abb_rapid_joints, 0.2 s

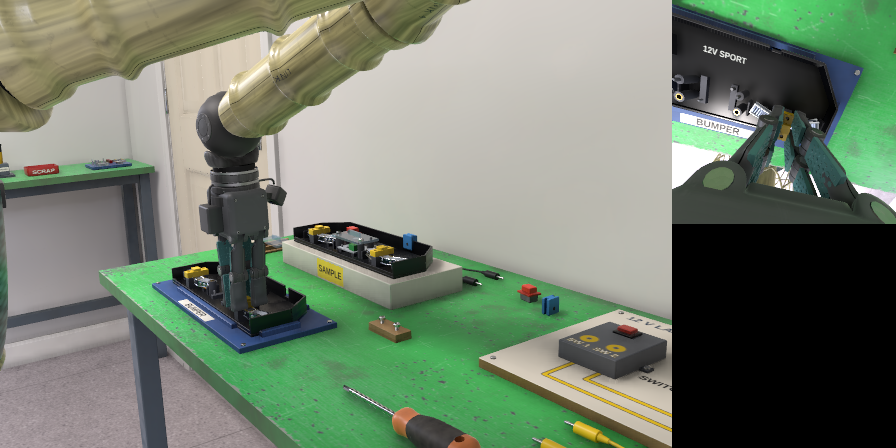R joints 109 32 63 134 89 67 99, 480 -28 50, 1 0 -100, -1 -100 0, 13. Torso joints 591. Camera 107 -867 350, 52 83 -22, 84 -54 -4
MoveAbsJ [108.6,32.0,62.7,134.4,89.0,67.1,99.4], vmax, fine, tool0;
g_MoveTo 13.2;
Set_torso [591.3];

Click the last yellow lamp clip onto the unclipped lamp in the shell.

MoveAbsJ [108.5,32.1,62.5,134.4,89.1,66.8,99.2], vmax, fine, tool0;
g_MoveTo 0.0;
Set_torso [589.6];
